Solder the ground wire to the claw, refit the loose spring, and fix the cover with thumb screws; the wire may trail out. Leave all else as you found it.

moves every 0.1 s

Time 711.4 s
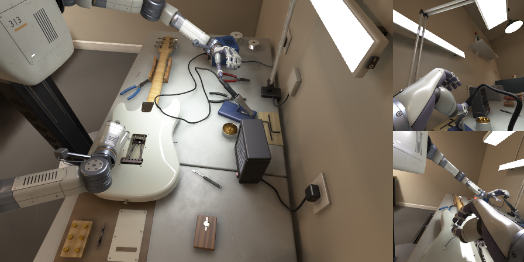C552 R427652367469572562537450578008t515534624i524557626m507557625r490543555l478542551e360616294 L529638432501531405455585527046t515484625i521423625m504422625r488422621l472421609e453610508

hold
hold
hold
hold
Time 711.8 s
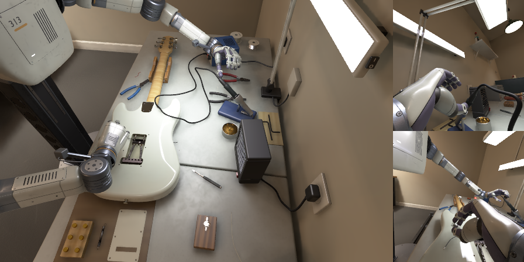C552 R427652367469572562537450578008t515534624i524557626m507557625r490543555l478542551e360616294 L529638432501531405455585527046t515484625i521423625m504422625r488422621l472421609e453610508

hold
hold
hold
hold
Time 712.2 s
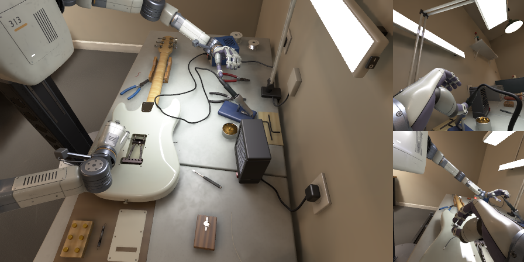C552 R427652367469572562537450578008t515534624i524557626m507557625r490543555l478542551e360616294 L529638432501531405455585527046t515484625i521423625m504422625r488422621l472421609e453610508

hold
hold
hold
hold
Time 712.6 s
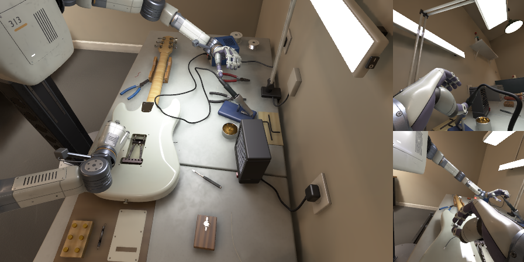C552 R427652367469572562537450578008t515534624i524557626m507557625r490543555l478542551e360616294 L529638432501531405455585527046t515484625i521423625m504422625r488422621l472421609e453610508

hold
hold
hold
hold
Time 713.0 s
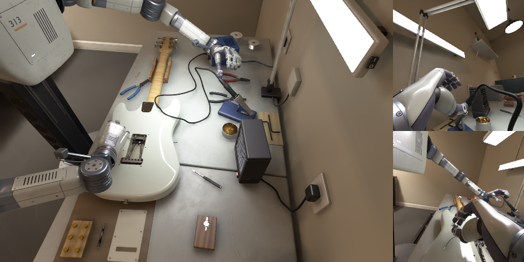C552 R427652367469572562537450578008t515534624i524557626m507557625r490543555l478542551e360616294 L529638432501531405455585527046t515484625i521423625m504422625r488422621l472421609e453610508

hold
hold
hold
hold
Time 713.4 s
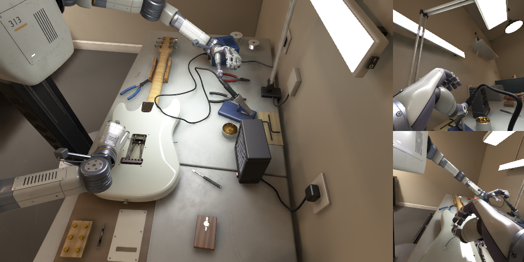C552 R427652367469572562537450578008t515534624i524557626m507557625r490543555l478542551e360616294 L529638432501531405455585527046t515484625i521423625m504422625r488422621l472421609e453610508

hold
hold
hold
hold
